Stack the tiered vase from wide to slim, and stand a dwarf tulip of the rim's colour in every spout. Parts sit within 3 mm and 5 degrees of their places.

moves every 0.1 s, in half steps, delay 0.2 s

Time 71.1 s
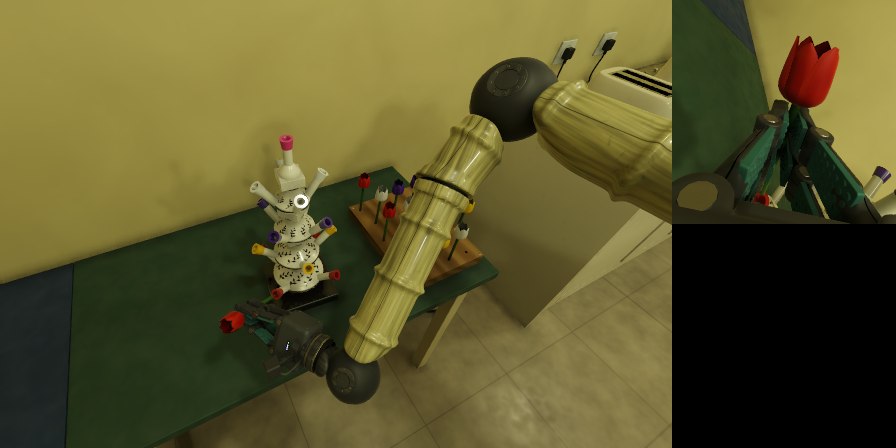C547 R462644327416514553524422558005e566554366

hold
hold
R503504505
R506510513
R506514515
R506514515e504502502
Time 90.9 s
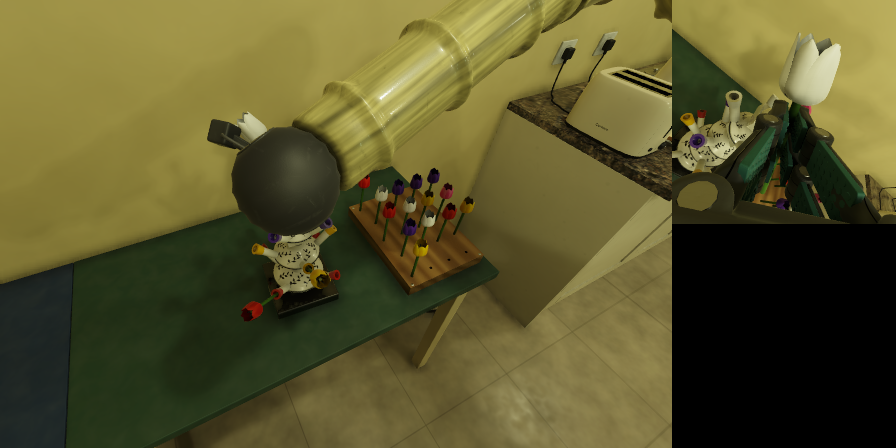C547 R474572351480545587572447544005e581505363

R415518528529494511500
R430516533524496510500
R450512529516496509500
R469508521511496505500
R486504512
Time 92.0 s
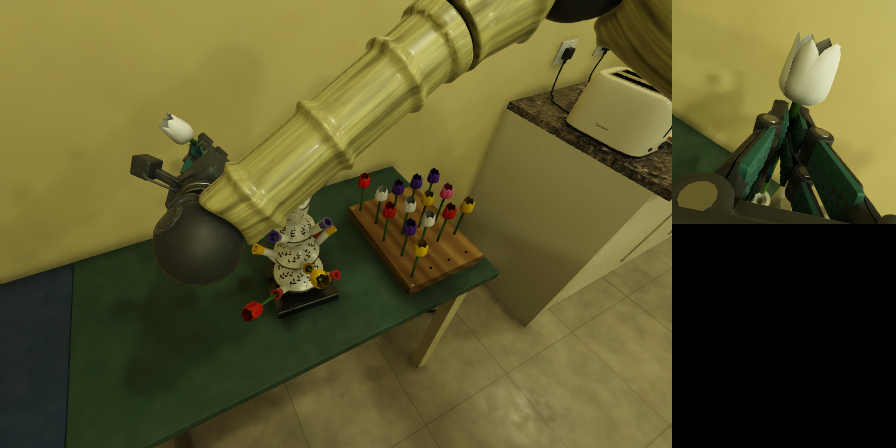C547 R451576358473518595577445532005e562511354

R512518507
R513518505
R515522504
R516526506
R516530506
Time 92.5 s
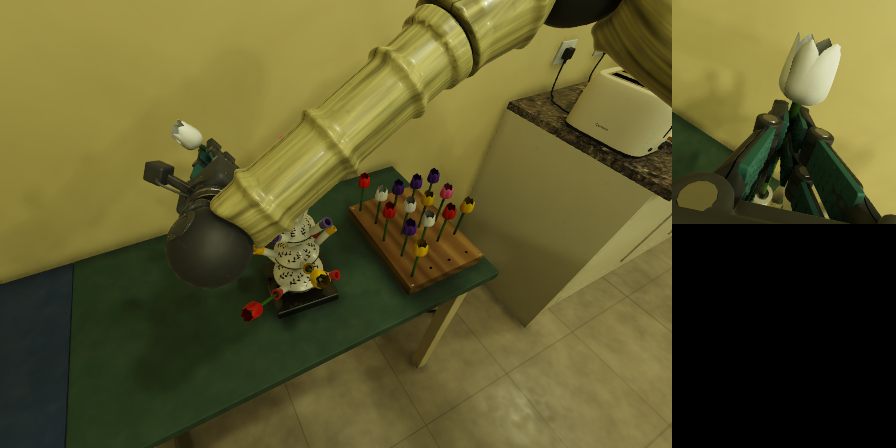C547 R454581360474518595577445532005e563513355

R519530507
R518526505
R512520504
R507512503
R503506501500500500520
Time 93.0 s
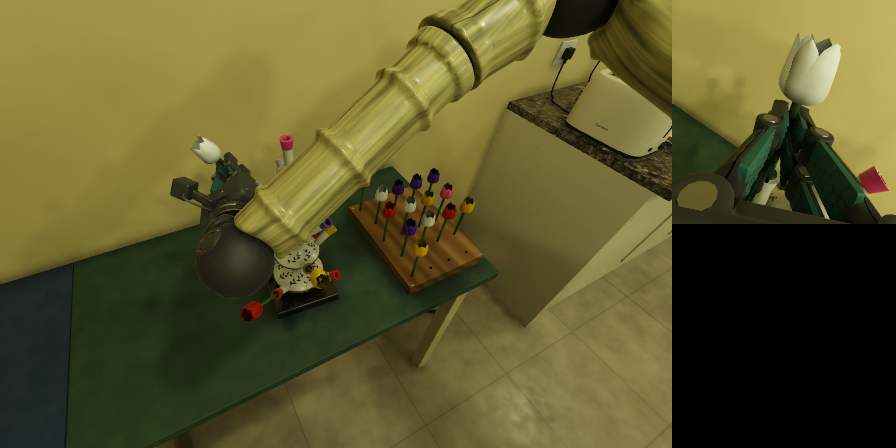C547 R458588362474518595577445532005e565516358

hold
hold
hold
hold
hold
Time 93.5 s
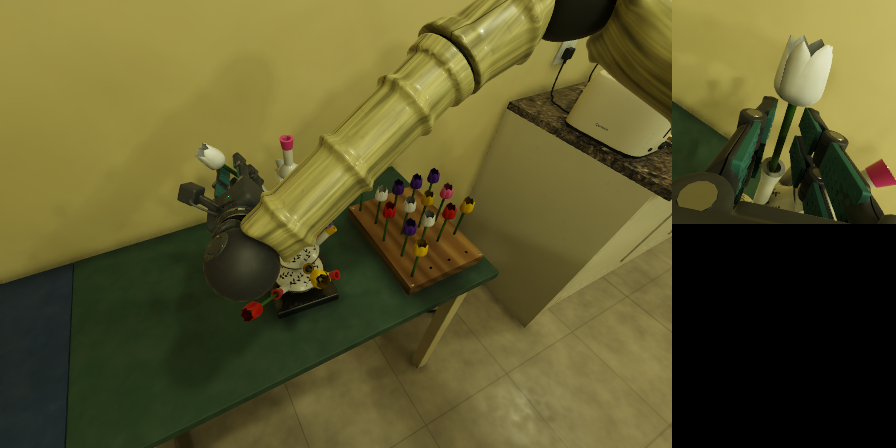C547 R459589362474518595577445532026e565517358

R505498489
R508496476
R510490457
R517486447
R541470460499502498500
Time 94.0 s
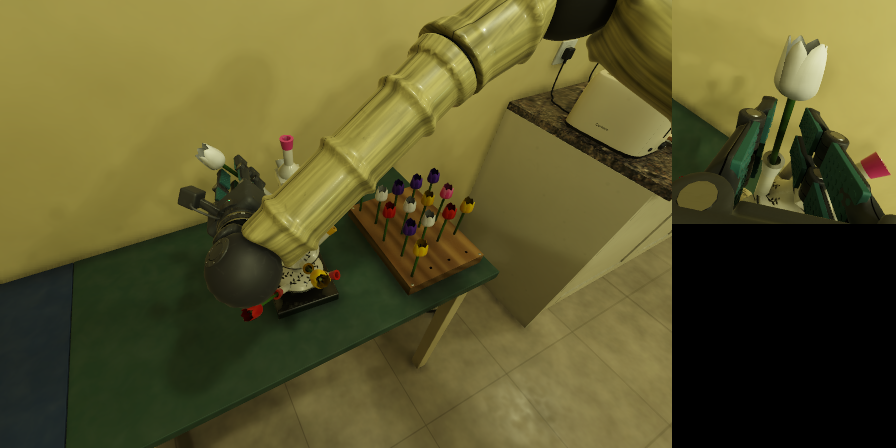C547 R460588357474518595577445532026e564516357

R567454481498502497500e539428493
R590452502498502497500e553392481
R600460509499502496500e561392480
R601474514497502495500e569416492
R603488520e578450512
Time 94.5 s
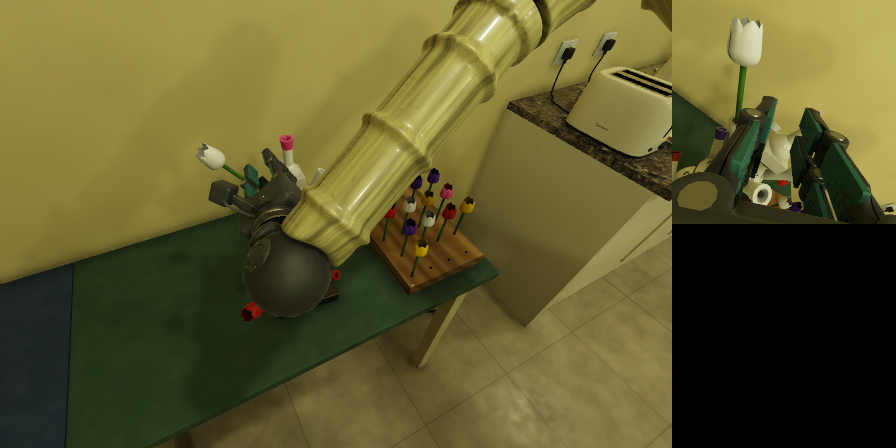C547 R477579353474519595576444532026e571502355

R606500525496504498500e583480530
R607510526496504498500e582494536
R604518526496504501500
R602526525497504502500
R596534527496504505500
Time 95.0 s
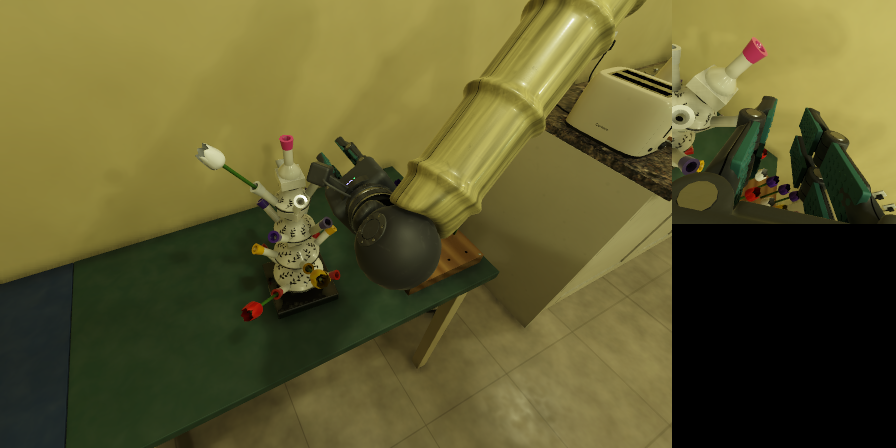C547 R505578359476523594575443533026e593489359

R594540528496504505500
R592546529496504508500
R588552527495504511500
R584558525496504512500
R581562527497504514500
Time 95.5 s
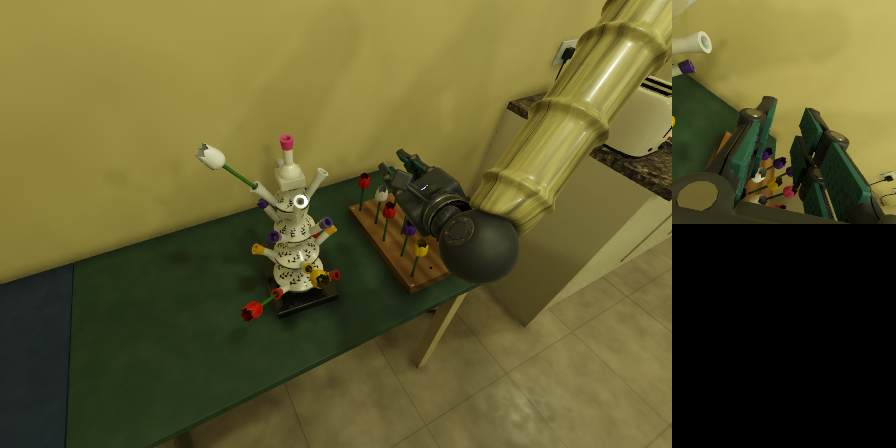C547 R534591367477525594580450534026e619498372

R577566528497504517500
R574570527495504518500
R571574527495504518500
R567578527496502519500e558562518
R561580526496502522500
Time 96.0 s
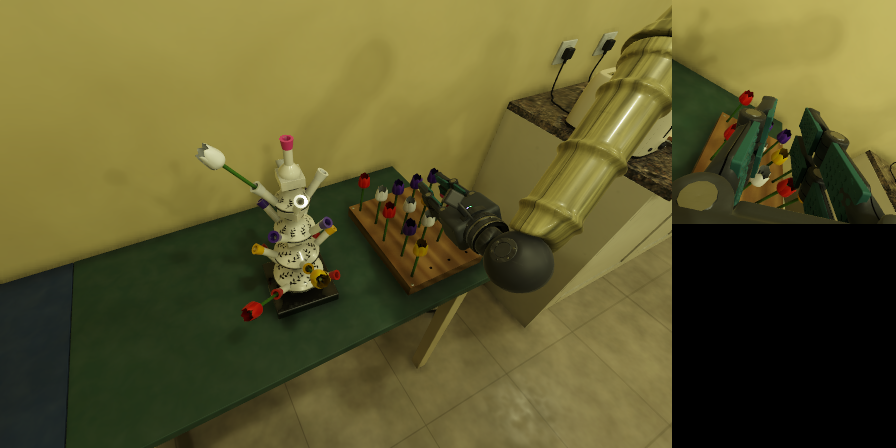C547 R555609375476525594588465532026e638515380

R558582526496504522500
R557584527496504522500
R552588527496502522500e552576509
R546592525497502521500e544578509
R541592525496502519500e525570505
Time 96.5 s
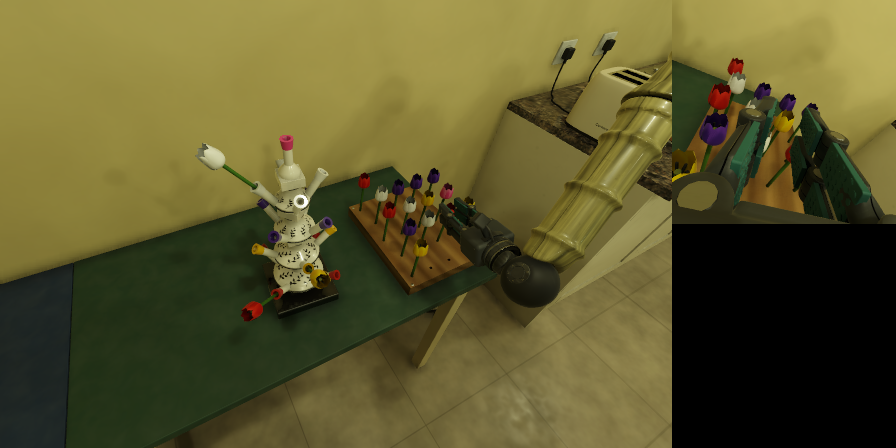C547 R571633383473524593594485531026e652534384

R536590524495500518500
R532584522497500517500
R523568516498500511500
R512546511497500507500
R505524504
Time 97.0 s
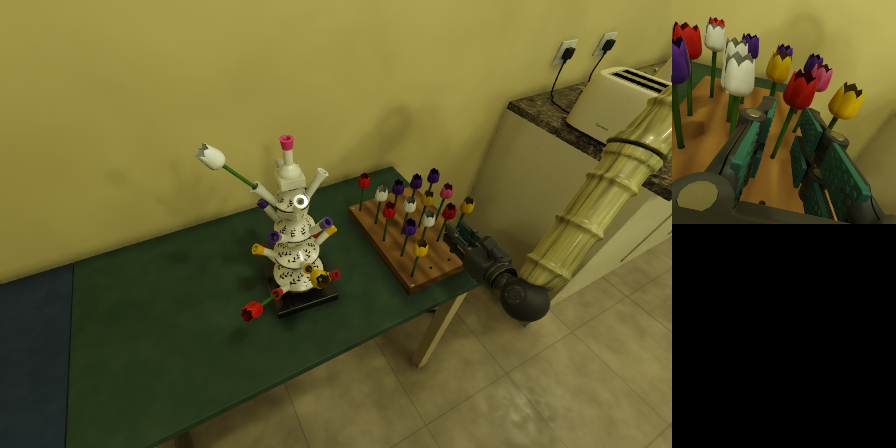C547 R580655389471521593596501530026e655548385

R499506498
R498498497500500500500
hold
R499500503
R493502519
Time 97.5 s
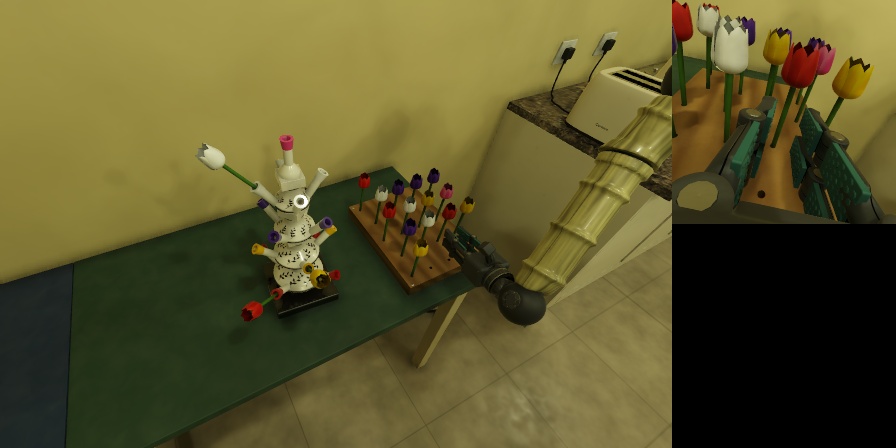C547 R581659390470522593595503530026e654552385

R487506535
R485510549e488492501
R483510553e491492501
R486508541e496496501
R494504523
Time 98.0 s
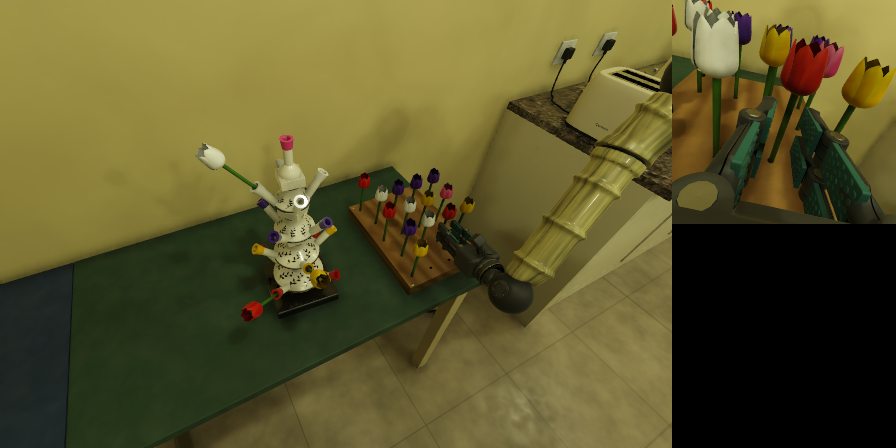C547 R578661399470521593595503530026e653551385

hold
R498498501
hold
R499500498500500500474
hold
hold
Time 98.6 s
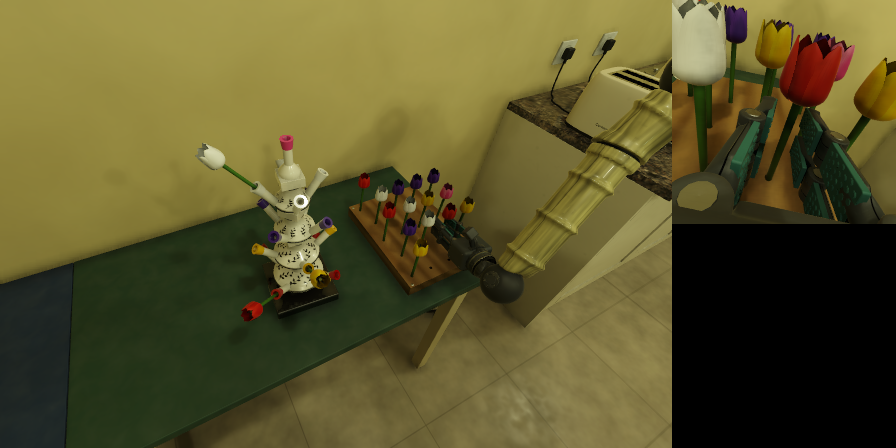C547 R577662404470522593595503530026e652550385

hold
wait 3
R499498498
R498496497
hold
hold
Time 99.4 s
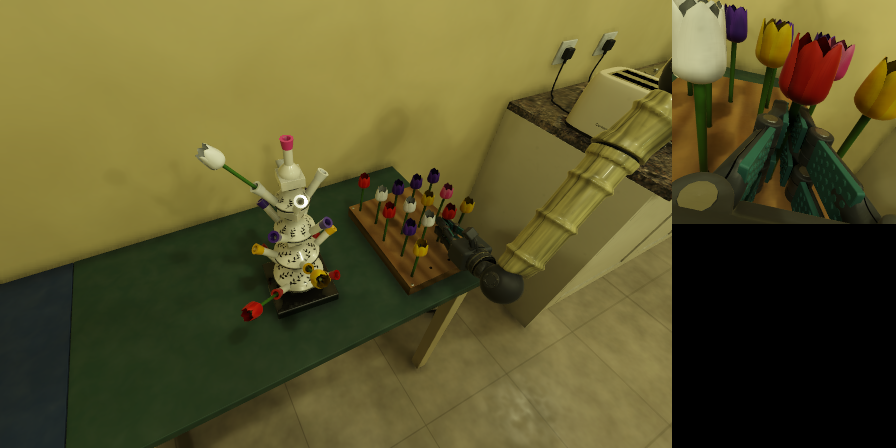C547 R577662404471522593595503530005e652550386

hold
R499486498
R499470498
R499450498
R499434496
R497426488494504494500e577478482
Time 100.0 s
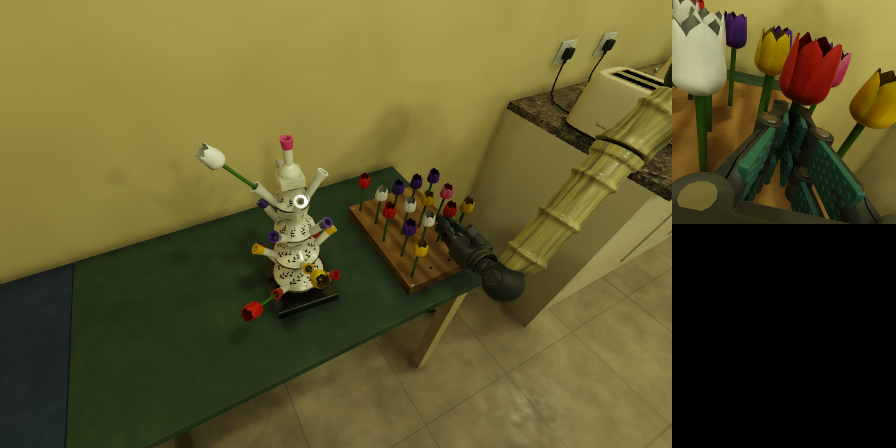C547 R577659404471522593596502529005e655549385

R497424481488506486500e573472480
R492416474487508480500e553466481
R485410464485510478500e527456486
R477410455483512475500
R469412451481512472500
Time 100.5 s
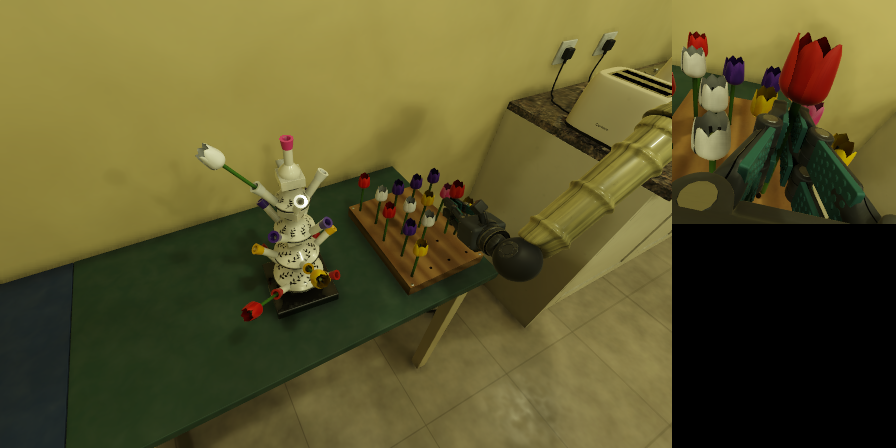C547 R576639400476531592596496526005e672540381

R462418448481512472500
R455422444481512472500
R448430441480512470500
R441436438480512470500
R437442436480510470500
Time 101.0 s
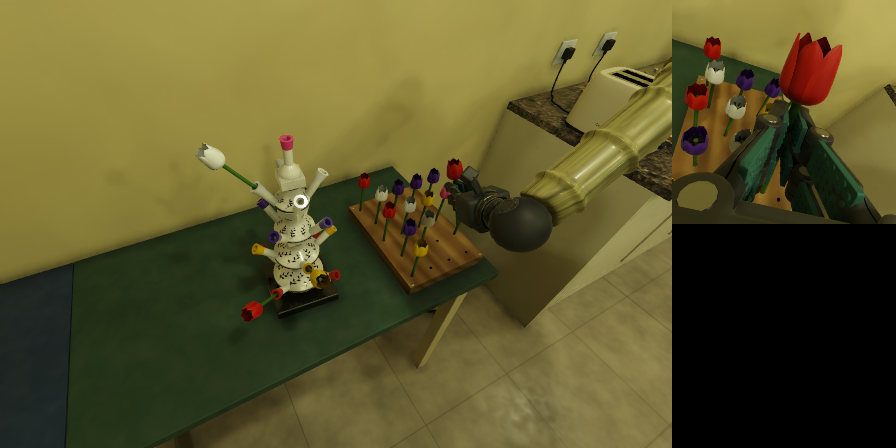C547 R566614385497552585595474519005e657518379

R431446433480510470500
R428454433481510472500
R424462433482508473500
R421468433483506475500
R417472435484506477500
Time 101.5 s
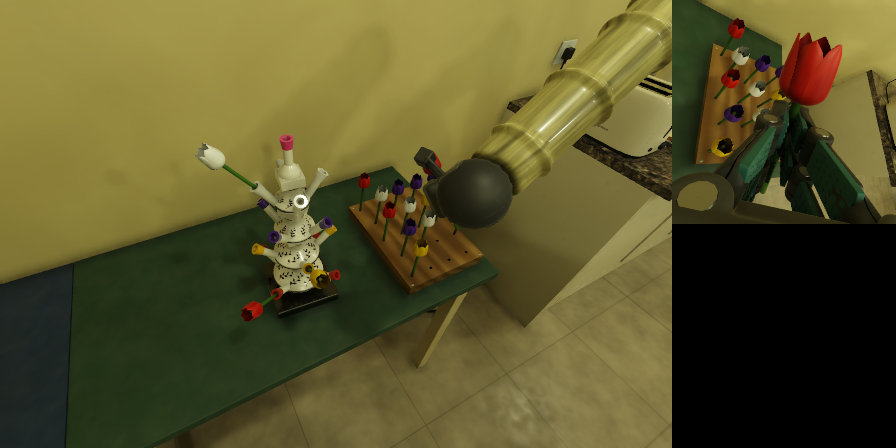C547 R549600367520564574587453517005e625500373

R415480439487504477500
R412486438488504479500e382494464
R409492441489502481500
R410496445492500484500
R409502448494500485500
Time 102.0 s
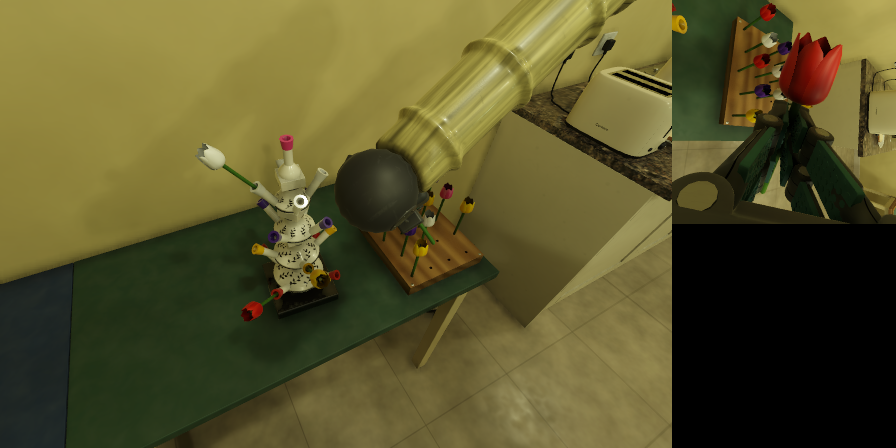C547 R526594350537567564576438521005e593495363

R406506450495500486500
R406514457498498489500e399512443
R408518463499496491500e402512438
R408522468503496493500e401494415
R406526475504496495500e399482394
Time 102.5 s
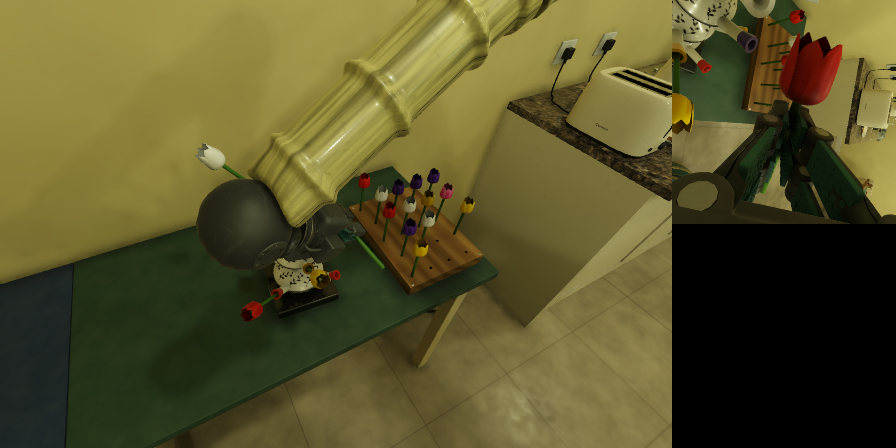C547 R503595338546564561567430524005e569497351

R403530481505494497500e402490390
R404536490506494498500e412512405
R406544503508492502500e424540431
R409548516509492503500
R414552527511492502500
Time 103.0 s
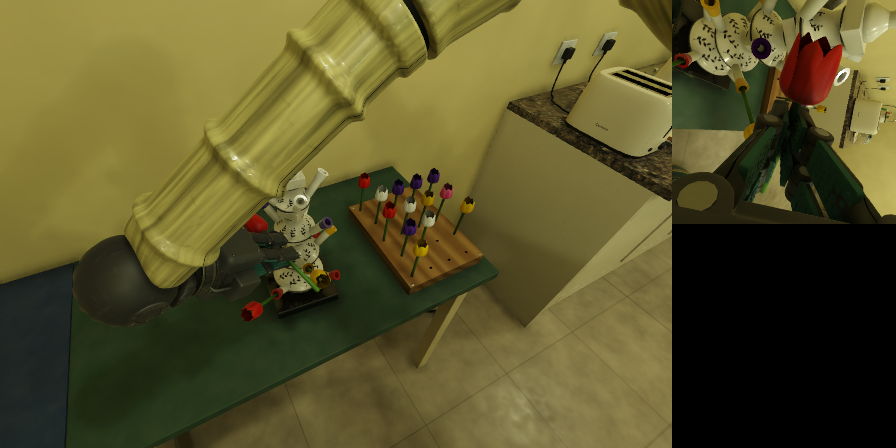C547 R474605331548559565562425523005e538501322

R419556538514492503500
R426558548515490504500
R434556559516490506500
R444556571514490507500
R453554580514492507500
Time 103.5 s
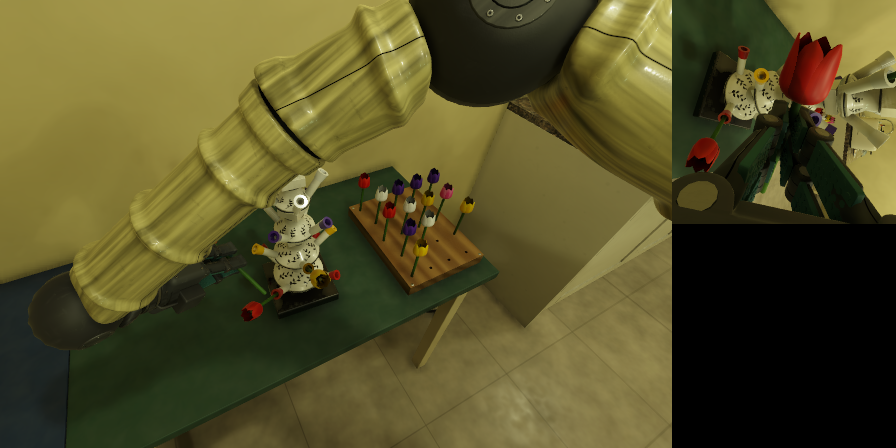C547 R453618338543553573561423519005e526518314

R461550585516492509500
R467548590516492509500
R475546594514492507500
R481544597513492505500e502574521
R487540595511494505500
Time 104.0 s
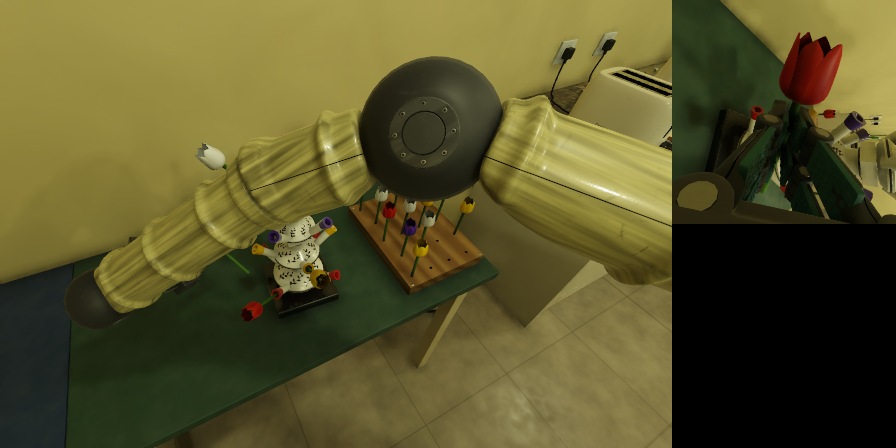C547 R440632359536545581565425513005e520539312

R495536593507496503500
R501526579
R503520561
R501510538
R502504518
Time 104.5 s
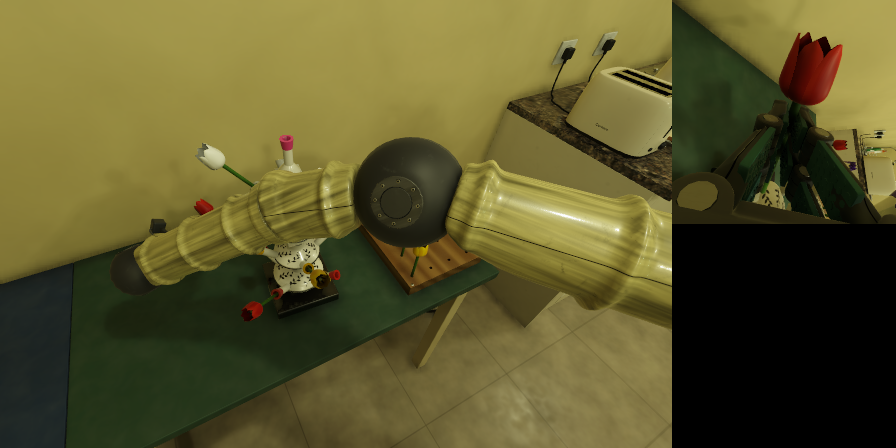C547 R437643385532541585567426510005e521560317

R502500506
hold
hold
hold
R499498498
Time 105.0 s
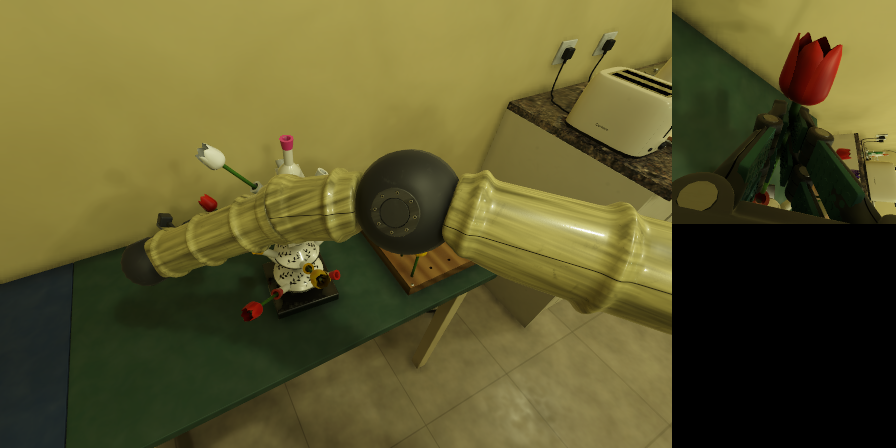C547 R437644388532540586567427510005e521561317

R499498498
R500500500
hold
hold
hold
R508504497
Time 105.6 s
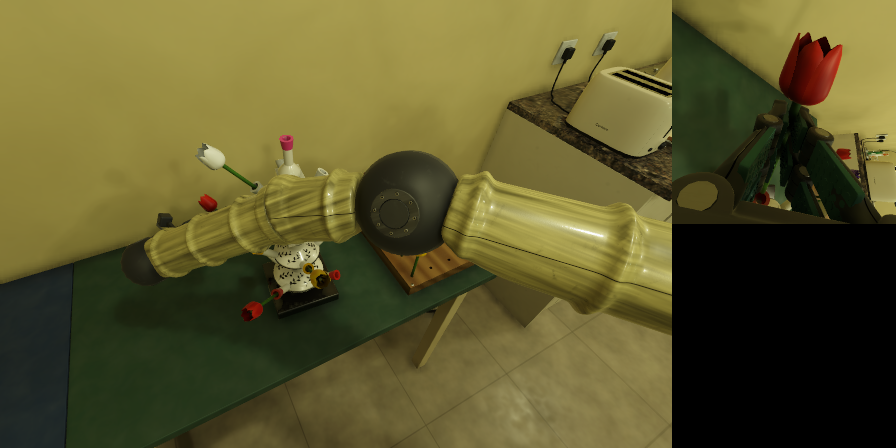C547 R437645388532540586567426510005e521561317

R513510494
R517514493
R517514493
R520516491
R524518489
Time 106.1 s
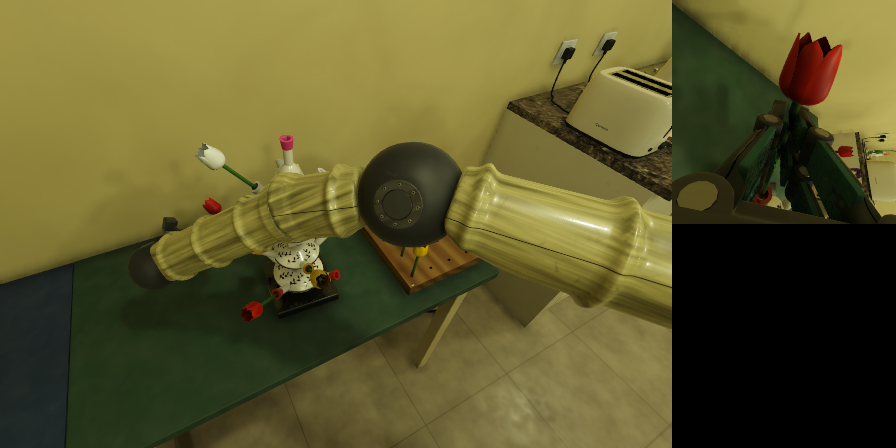C547 R440647387531540586567426510005e522560319

R527522486
R527522486
R522520490
R517514493
R513510494
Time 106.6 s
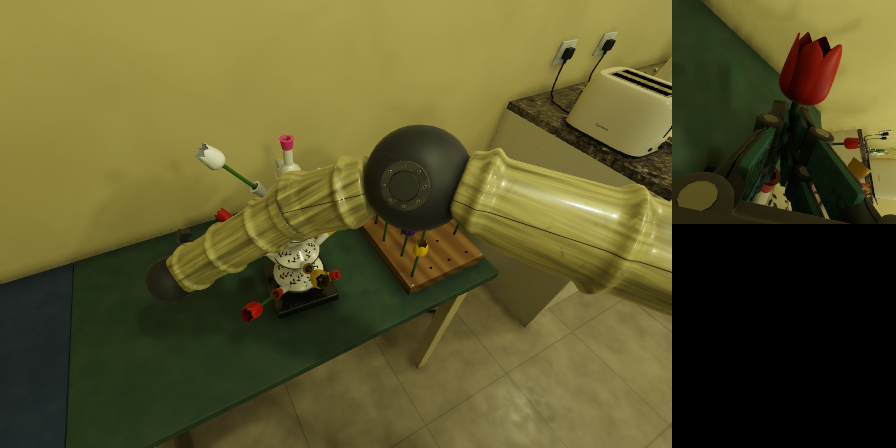C547 R447653384531540586567427510005e524556322

R508506497498500501520
hold
R502500499
hold
hold
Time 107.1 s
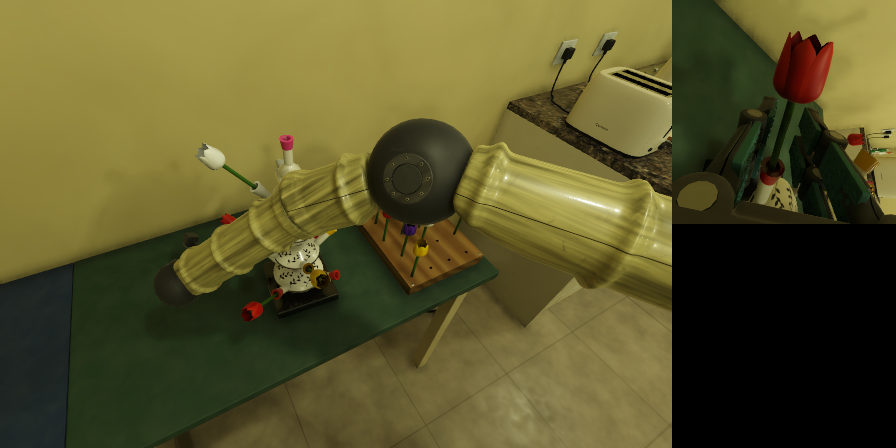C547 R449655383531541586567427510026e524555323

hold
R497496488
R492490477
R486480461
R482472452
R478456442498498501500
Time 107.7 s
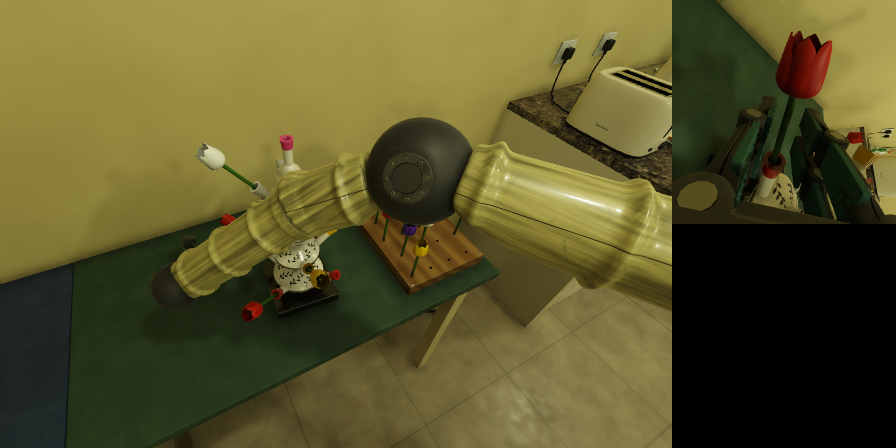C547 R448654381531541586567427510026e524554322

R479438437494494502500
R485420438489492502500
R490412442488492503500
R496408447488492503500e522398500
R501408451488490503500
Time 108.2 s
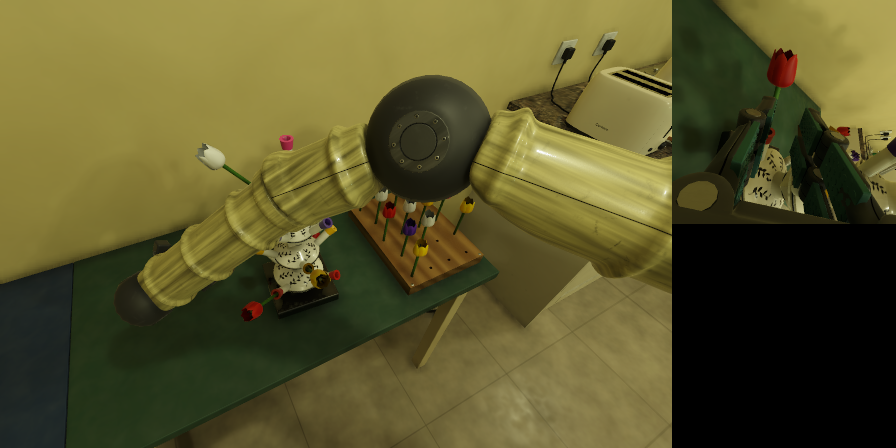C547 R443640365527545585568428516026e523540319

R510406454487492506500
R517404457487492506500
R525404459487492506500
R532408459486492507500
R541412460487494509500
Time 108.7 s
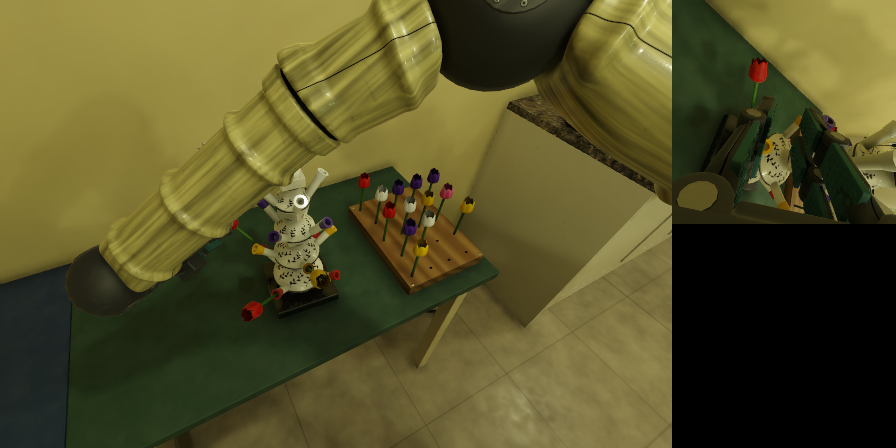C547 R444614352516555582569434530026e532512320

R551416465488494508500
R564424469488496508500
R575432471490496510500
R587448475491498511500
R596462481492498513500
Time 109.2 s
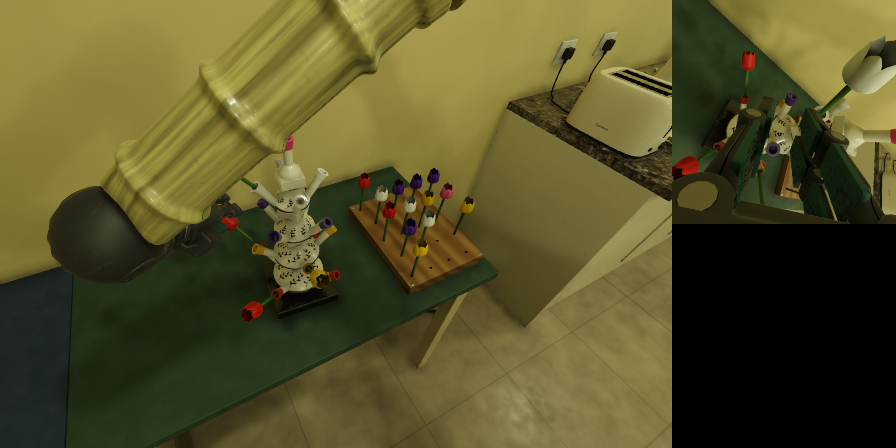C547 R457591342506564576571444542026e550488327

R601482489492500513500
R603498495493500514500
R604516500496502515500
R603528505497502514500
R598540509500504514500
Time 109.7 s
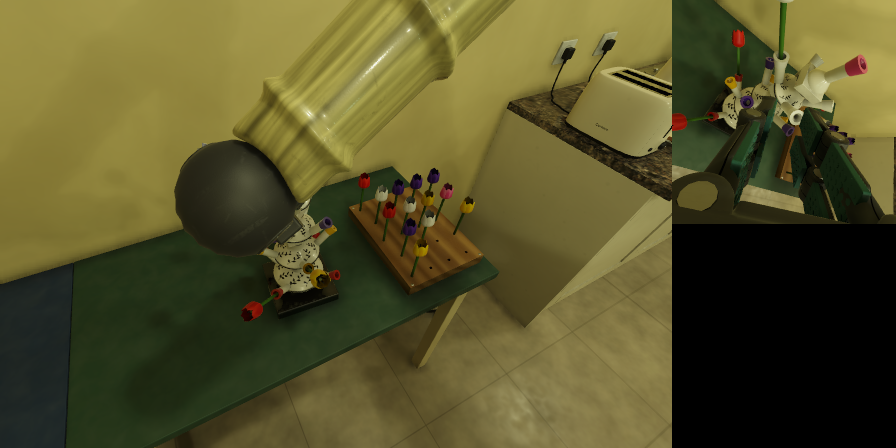C547 R482583337495570572576456548026e576473337

R594550514500504514500
R588558515501504516500
R583560516502506518500
R580566518504506517500
R574570520506506515500e516548545
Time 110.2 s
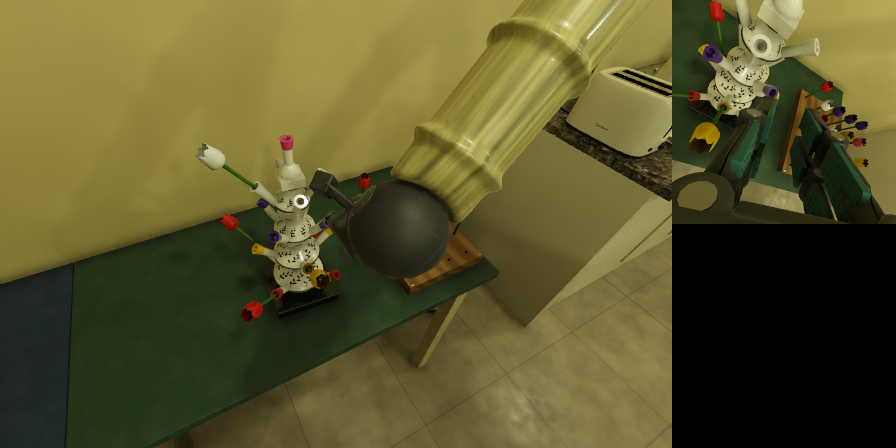C547 R509594340486568572583469546026e593473347

R569574521507506517500
R568576522508506519500
R563578522510506518500
R562582523510506515500
R559582523510506515500
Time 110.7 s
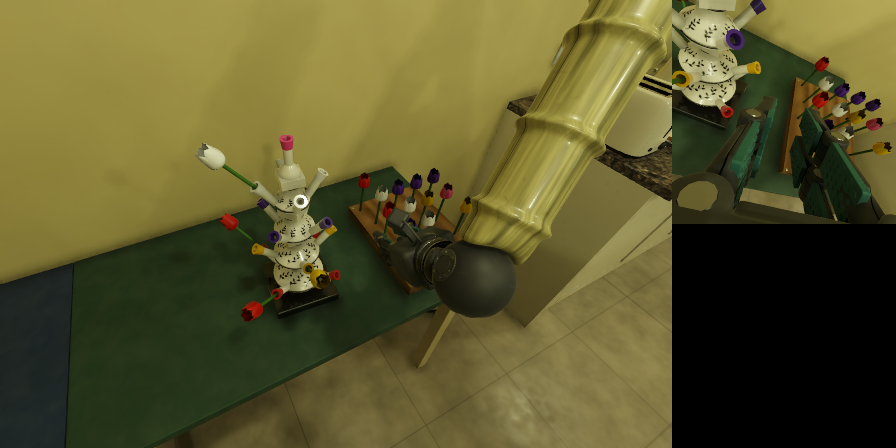C547 R531616347478560577590483539026e596491362

R557582524511506517500
R554584526510506515500e479594533
R551586526510506515500e476596528
R548584525511506512500e478596525
R545580523510504510500
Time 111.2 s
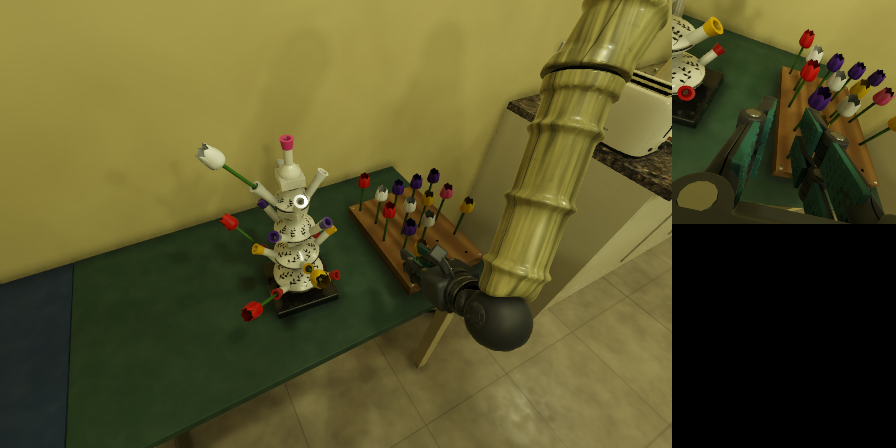C547 R546637354475550583594492534026e592510370

R534564518506504508500e515584526
R525546512503502505500e535572527
R513524508502500503500e526540516
R504506502501500502500e511516505
hold
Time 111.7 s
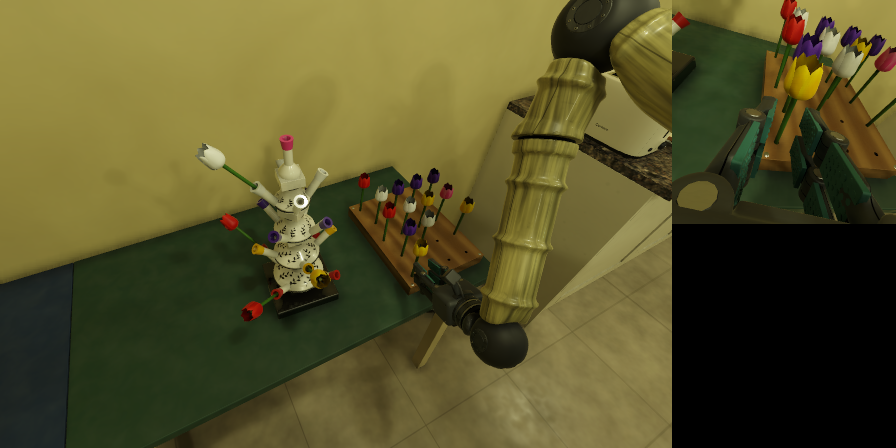C547 R556656360474542587596499529026e593534377

hold
R494508516
R490518536e533510514
R486522548e551522519
R486522551e541516514
